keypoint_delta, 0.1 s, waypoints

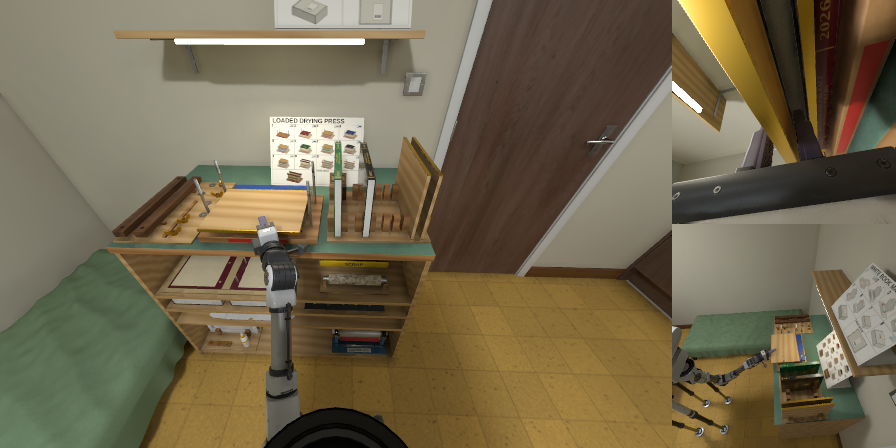R -225 456 564, -41 1 91, 0 100 -1, 24. Base. Head 0 39. Camera 551, 0 63 78, 100 0 0

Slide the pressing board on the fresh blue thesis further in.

R490500460 B500500500 E503501
